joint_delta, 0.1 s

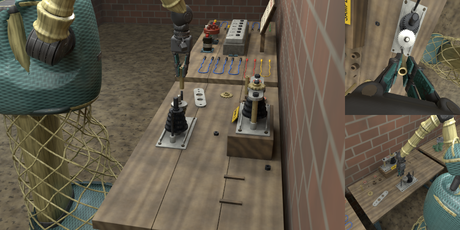R joints 154 5 23 126 -25 -35 -43, 564 -75 239, -2 1 -100, -99 14 2, 14. Torso joints 648. Base. Camera 663 -1577 784, -8 89 -44, 100 8 -3

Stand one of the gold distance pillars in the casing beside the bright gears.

R498498500501499504501486 B500500500
